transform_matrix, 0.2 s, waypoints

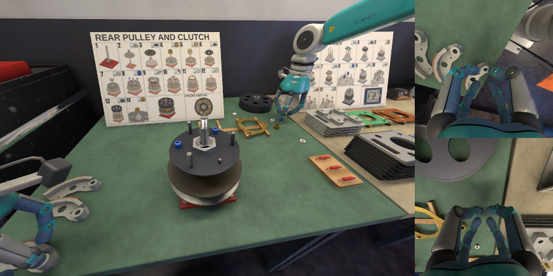R 569 -369 37, 1 0 -100, -70 -71 0, 18, tips 0 -16 123, 16 0 123, 0 15 123, -16 0 123. L 246 212 45, -2 0 -100, -37 -93 1, 26, tips 0 19 123, 20 0 123, 0 -20 123, -19 0 123. Base. Head -9 38. Camera 162 -14 271, 78 -13 -62, -16 -99 0
right matrix: 0.713 -0.701 0.005 0.569 -0.701 -0.713 -0.005 -0.369 0.007 0.000 -1.000 0.037; gripper: 0.018; thumb: 0.000 -0.016 0.123; index: 0.016 0.000 0.123; middle: 0.000 0.015 0.123; ring: -0.016 0.000 0.123
left matrix: 0.930 -0.368 -0.019 0.246 -0.368 -0.930 -0.003 0.212 -0.017 0.010 -1.000 0.045; gripper: 0.026; thumb: 0.000 0.019 0.123; index: 0.020 0.000 0.123; middle: 0.000 -0.020 0.123; ring: -0.019 0.000 0.123
base: 0.000 0.000 0.000
head: -0.163 0.664

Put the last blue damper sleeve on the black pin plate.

right matrix: 0.712 -0.702 0.008 0.570 -0.702 -0.712 -0.007 -0.370 0.010 0.000 -1.000 0.037; gripper: 0.017; index: 0.015 0.000 0.123; middle: 0.000 0.016 0.123; ring: -0.015 0.000 0.123
left thumb: 0.000 0.020 0.123; ring: -0.020 0.000 0.123
